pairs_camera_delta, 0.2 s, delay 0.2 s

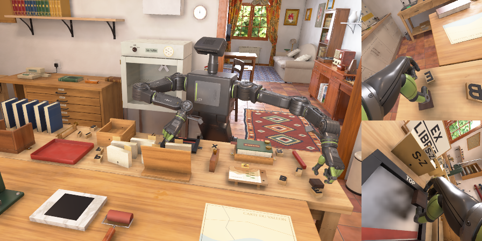R -65 126 1412, -39 85 36, -35 22 -91, 31, tips 16 15 107, 16 78 107, 6 45 63, -10 43 56, -22 42 51. L 558 237 1067, -30 91 28, -11 -32 94, 31, tips 16 -15 107, 16 -78 107, 6 -43 74, -10 -40 66, -21 -39 60. Base. Camera 643, 3 -93 -36

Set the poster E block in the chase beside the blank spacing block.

R: position x=-24 y=-50 z=-1 rotation rx=-4.2 ry=-0.7 rz=-7.5 grip=-1 thumb thumb_x=+0 thumb_y=+0 thumb_z=+0 index index_x=+0 index_y=+0 index_z=+0 middle middle_x=+0 middle_y=-1 middle_z=+9 ring ring_x=+0 ring_y=-4 ring_z=+6 little little_x=+1 little_y=-3 little_z=+6 | L: position x=+0 y=+0 z=+0 grip=-1 thumb thumb_x=+1 thumb_y=+0 thumb_z=-1 index index_x=+0 index_y=+0 index_z=+0 middle middle_x=+0 middle_y=+0 middle_z=+0 little little_x=-1 little_y=+0 little_z=+0 | base forward=+0 left=+0 turn_left=+0.0
